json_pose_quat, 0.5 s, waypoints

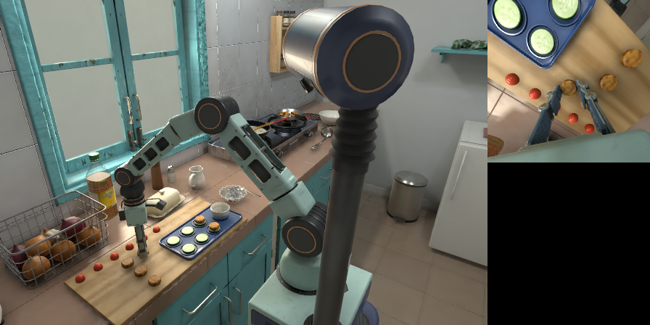R 558 119 40, 0 0 -100, -80 60 0, 38. Base. Camera -209 618 750, 52 -74 -42, -82 -58 0
{"arm": {"position": [0.558, 0.119, 0.040], "rotation": [0.002, 0.448, -0.894, 0.001], "gripper": 0.038}, "base": [0.000, 0.000, 0.000]}

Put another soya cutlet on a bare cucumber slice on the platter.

{"arm": {"position": [0.552, 0.106, 0.068], "gripper": 0.037}}
